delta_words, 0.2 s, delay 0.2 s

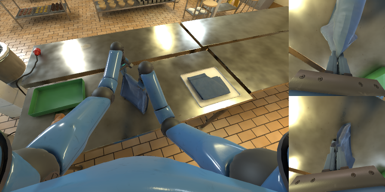R 7 644 460, 0 100 10, -66 8 -74, 8. L -152 643 619, 3 100 9, -70 9 -71, 8. Base. Head 0 57. Camera 853, 0 84 54, 100 0 0

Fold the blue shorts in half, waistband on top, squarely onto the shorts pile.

R right 18 up 35 away 37 tipaway 5 ccw 16 tipright 4 close 2 L left 18 up 35 near 10 tipaway 5 ccw 15 tipright 4 close 4 B500500500 E500500
